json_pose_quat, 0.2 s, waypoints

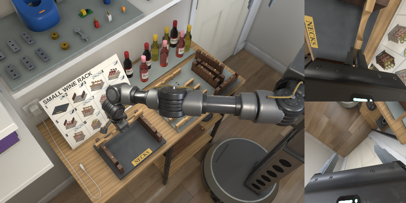R 431 -420 291, 0 0 -100, 68 74 0, 110. L 609 551 83, 0 -5 -100, 98 -18 1, 12. Base. Camera 134 903 1216, 34 -42 -84, -78 -62 0
{"right": {"position": [0.431, -0.420, 0.291], "rotation": [0.000, -0.364, -0.931, 0.000], "gripper": 0.110}, "left": {"position": [0.609, 0.551, 0.083], "rotation": [0.019, 0.768, 0.639, -0.018], "gripper": 0.012}, "base": [0.000, 0.000, 0.000]}

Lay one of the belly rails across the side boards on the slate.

{"left": {"position": [0.609, 0.548, 0.080], "rotation": [0.020, 0.768, 0.640, -0.019], "gripper": 0.010}, "base": [0.000, 0.000, -0.001]}
